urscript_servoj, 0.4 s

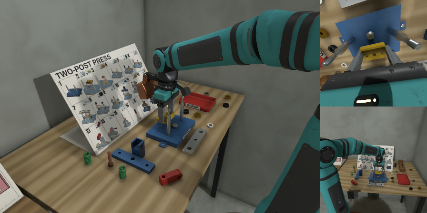R joints 45 -10 122 0 68 -29, 394 -328 61, 0 0 -100, 27 96 0, 63. Camera 245 383 530, 20 -84 -51, -97 -24 1
servoj([0.7781, -0.1744, 2.1364, 0.0013, 1.1807, -0.5037])
rq_move(108)

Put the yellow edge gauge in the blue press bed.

servoj([0.7761, -0.1623, 2.1608, -0.0032, 1.1485, -0.5048])
rq_move(132)
